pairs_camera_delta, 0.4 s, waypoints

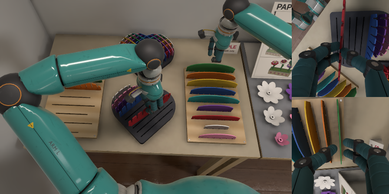R 256 -156 867, 0 42 91, 4 -91 41, 10, tips 0 -14 146, 12 13 147, -12 13 147. L 11 29 734, 1 55 83, -62 -65 44, 0, tips 0 8 144, 12 -6 146, -12 -6 146. Base. Camera 819, 1 -46 -89

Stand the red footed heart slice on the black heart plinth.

R: position x=+0 y=+0 z=+0 grip=+1 thumb thumb_x=+0 thumb_y=+0 thumb_z=+0 index index_x=+0 index_y=+0 index_z=-1 middle middle_x=+0 middle_y=+0 middle_z=-1 | L: position x=+32 y=+31 z=+45 rotation rx=-0.4 ry=-1.6 rz=-4.1 grip=+1 thumb thumb_x=+0 thumb_y=-22 thumb_z=-14 index index_x=+0 index_y=+18 index_z=-10 middle middle_x=+0 middle_y=+19 middle_z=-10 | base forward=+0 left=+0 turn_left=+0.0
